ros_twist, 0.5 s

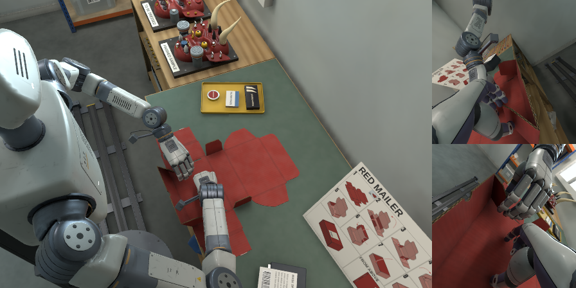R 416 10 17, 13 0 -99, 2 100 0, 50, tips 13 3 125, 15 93 126, 6 43 72, -10 41 65, -22 40 58. L 348 96 57, 6 -29 -96, -20 94 -29, 37, tips 14 -21 125, 21 -73 125, 4 -73 125, -12 -74 121, -28 -76 109. Camera 254 -497 1181, 20 50 -84, 93 -37 0

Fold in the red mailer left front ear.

right_twist: {linear: {x: 0.011, y: -0.007, z: 0.038}, angular: {x: 0.00, y: 0.00, z: 0.00}}
right_gripper: {position: 0.055}
right_thumb: {thumb_x: 0.000, thumb_y: 0.005, thumb_z: 0.000}
right_index: {index_x: -0.001, index_y: -0.005, index_z: -0.001}
right_middle: {middle_x: 0.000, middle_y: 0.000, middle_z: 0.003}
right_ring: {ring_x: 0.000, ring_y: 0.000, ring_z: 0.002}
right_little: {little_x: 0.001, little_y: -0.001, little_z: 0.004}
left_twist: {linear: {x: -0.016, y: -0.021, z: 0.035}, angular: {x: -0.18, y: -0.03, z: -0.07}}
left_gripper: {position: 0.036}
left_thumb: {thumb_x: 0.000, thumb_y: 0.000, thumb_z: 0.000}
left_index: {index_x: 0.000, index_y: 0.000, index_z: 0.000}
left_middle: {middle_x: 0.000, middle_y: 0.000, middle_z: 0.000}
left_ring: {ring_x: 0.000, ring_y: 0.000, ring_z: 0.000}
left_little: {little_x: 0.000, little_y: 0.000, little_z: 0.000}
